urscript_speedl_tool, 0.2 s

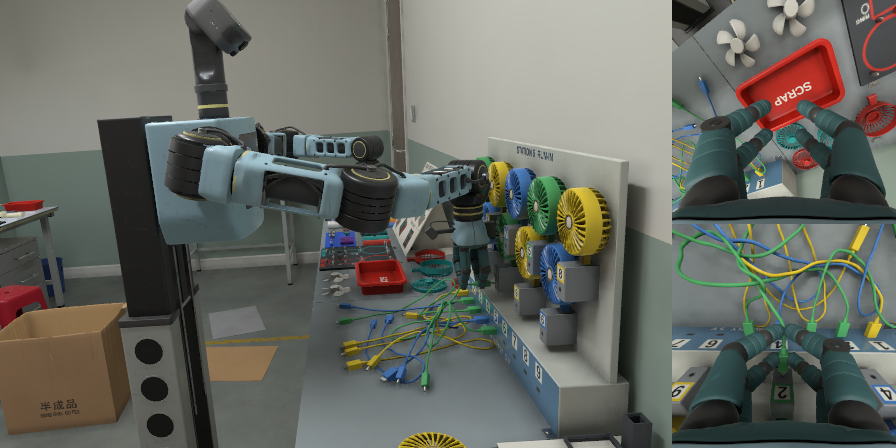R 259 367 1026, 3 100 -1, -2 1 100, 0, tips 18 -7 132, 19 8 131, -19 10 131, -19 -11 132. L 78 325 1383, 0 100 0, 49 0 87, 26, tips 18 21 131, 19 -21 131, -19 -21 131, -19 21 131. Base. Camera 1288, -1 22 98, 100 7 0

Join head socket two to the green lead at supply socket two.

speedl(in_tool([-0.033, -0.002, 0.005, -0.02, -0.01, 0.00]), a=5) # right
rq_move(255) # right
set_thumb([0.000, 0.000, 0.000]) # right
set_index([0.000, 0.000, 0.000]) # right
set_middle([0.000, 0.000, 0.000]) # right
set_ring([0.000, 0.000, 0.000]) # right
speedl(in_tool([0.000, 0.000, 0.000, 0.00, 0.00, 0.00]), a=5) # left
rq_move(197) # left
set_thumb([0.000, 0.000, 0.000]) # left
set_index([0.000, 0.000, 0.000]) # left
set_middle([0.000, 0.000, 0.000]) # left
set_ring([0.000, 0.000, 0.000]) # left
set_base([0.000, 0.000, 0.00])
